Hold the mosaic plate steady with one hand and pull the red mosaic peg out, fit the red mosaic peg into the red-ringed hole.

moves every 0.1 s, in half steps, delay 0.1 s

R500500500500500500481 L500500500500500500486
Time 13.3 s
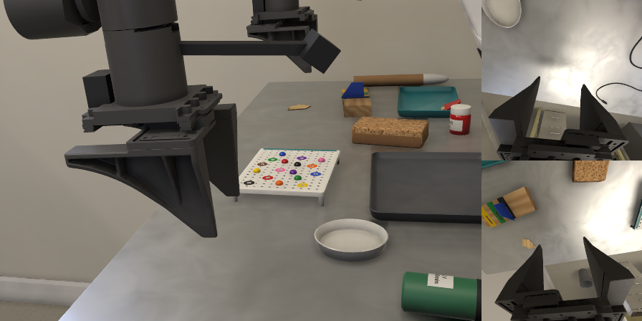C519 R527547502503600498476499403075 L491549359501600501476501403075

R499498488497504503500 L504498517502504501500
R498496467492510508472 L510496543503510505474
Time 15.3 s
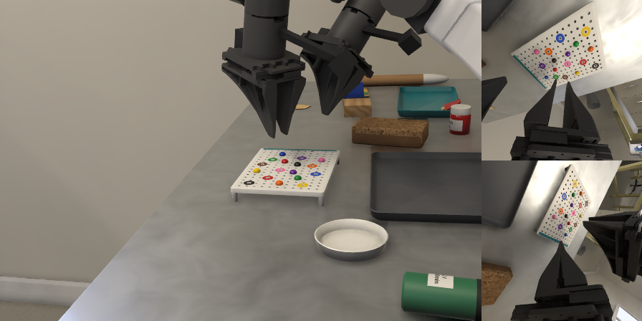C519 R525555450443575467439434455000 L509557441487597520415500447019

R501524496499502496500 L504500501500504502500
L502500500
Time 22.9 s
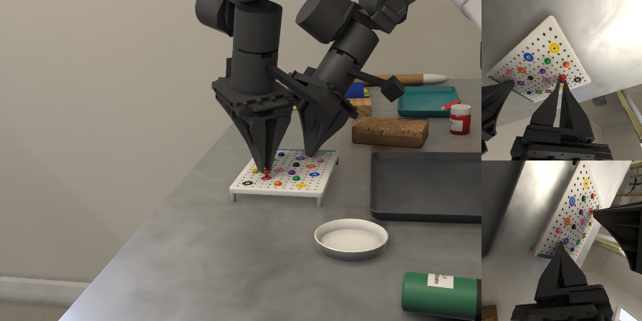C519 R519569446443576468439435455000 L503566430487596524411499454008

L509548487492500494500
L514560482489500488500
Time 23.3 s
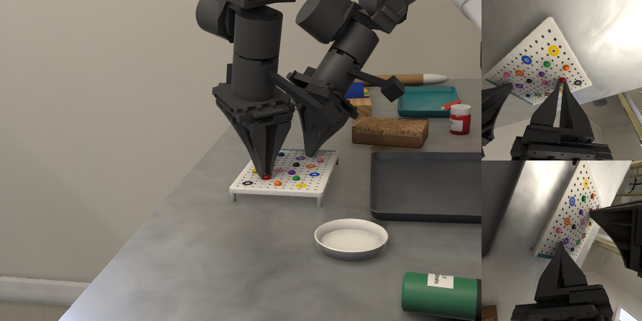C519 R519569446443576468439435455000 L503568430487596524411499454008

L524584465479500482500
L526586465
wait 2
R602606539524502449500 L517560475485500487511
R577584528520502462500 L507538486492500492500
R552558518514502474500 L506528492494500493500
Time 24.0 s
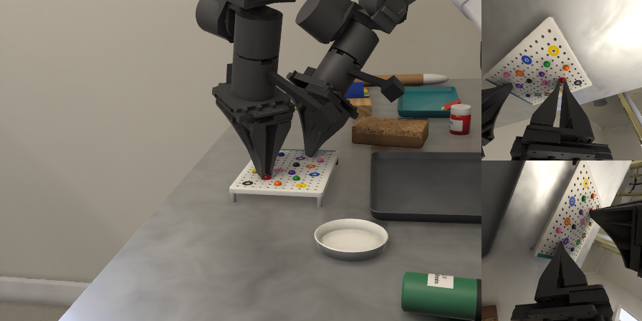C519 R519569446443575468439435455000 L502568430486596524411498454017

R529532507508502484500 L506516499497502497500
R515502502504500493500 L500490500501500498500
R504474501504500499500 L498464500504500501500
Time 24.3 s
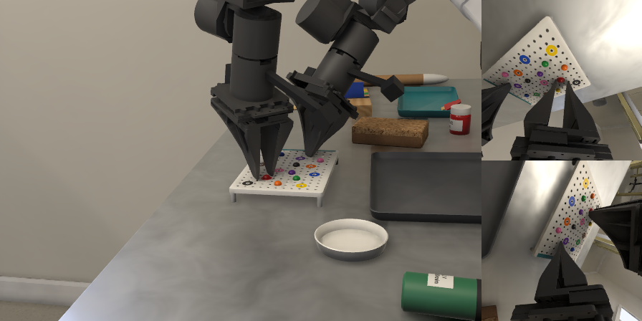C519 R519568445442575468440434456000 L502567430486596524411499455019

R503458503504500501500 L501450504
R498444507 L502442501
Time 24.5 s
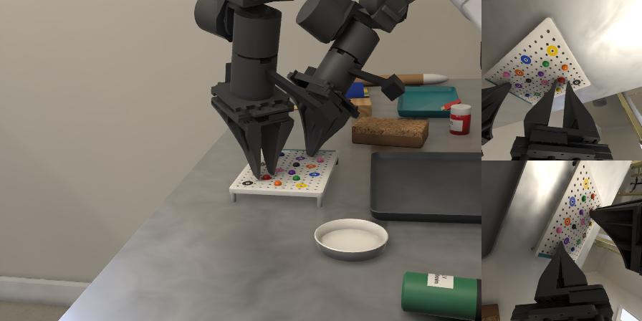C519 R519568445443576468439435455000 L502566430487596524411499454019

R504436509501498506500 L510434491505500503500
R517432512 L522432480504500501500
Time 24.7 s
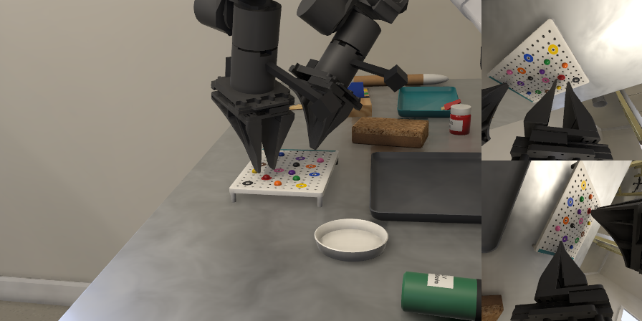C519 R520564446444576468438435455000 L503564430487596523411499455019

R537444518500500502500 L530432472
R551458523500500500500 L538444464
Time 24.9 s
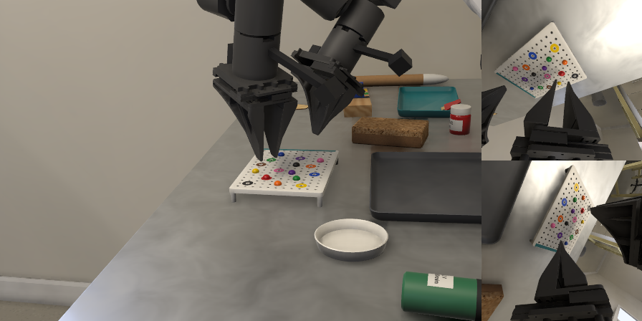C519 R522559447443575468439435454000 L504558428487596524411499455019

R546474522 L535462467500500500500
R539488515 L525478477500500502500
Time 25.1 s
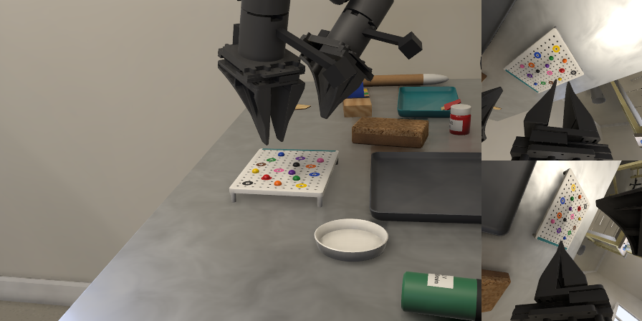C519 R525554449442575468440434455000 L507553425486596525411499455019

R525500510 L516488490
hold
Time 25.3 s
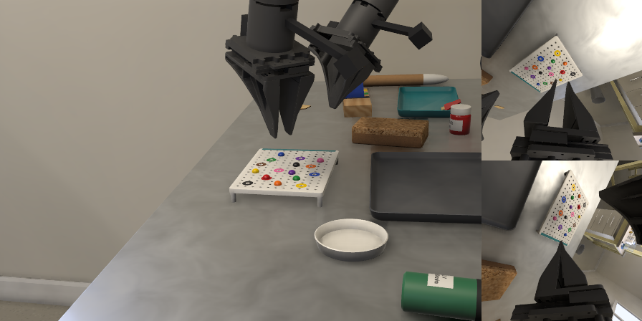C519 R528552450442575468440434455000 L509551423486596525411499455019

R511504503
L504490499
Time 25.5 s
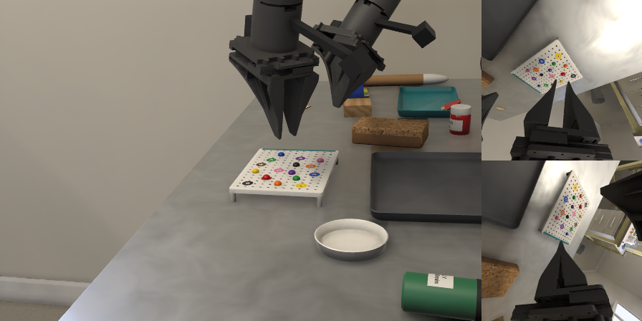C519 R529552451442575468440434455000 L510551422486596524411499455019

hold
hold
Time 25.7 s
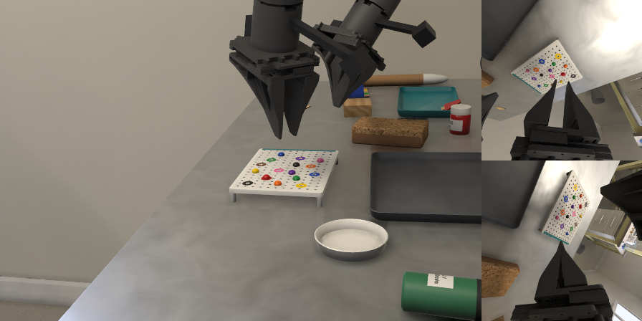C519 R529552451442575468440434455000 L510551422486596524411499455019

hold
hold
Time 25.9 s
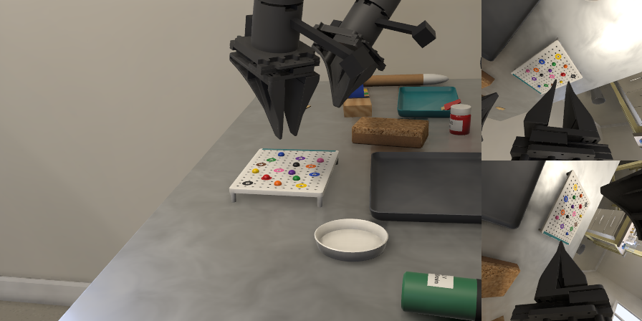C519 R529552451442575468440434455000 L510551422486596524411499455019

hold
hold
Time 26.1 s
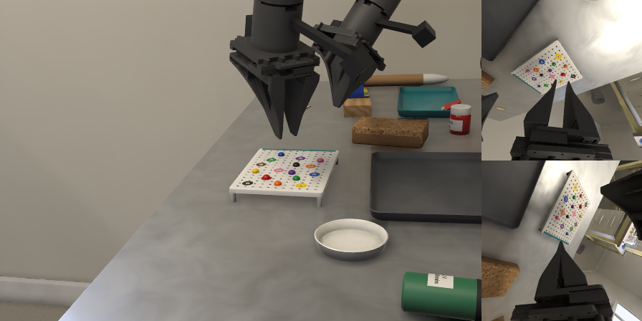C519 R529552451442575468440434455000 L510551422486596524411499455019

hold
hold
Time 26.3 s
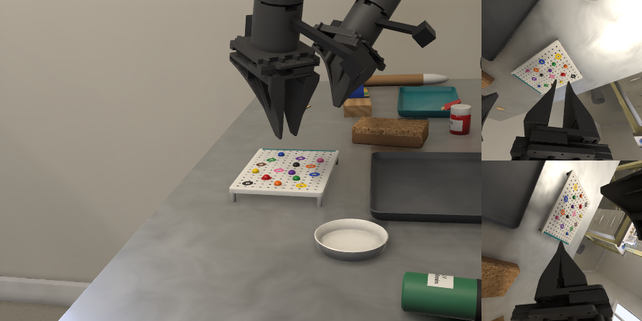C519 R529552451442575468440434455000 L510551422486596524411499455019

done
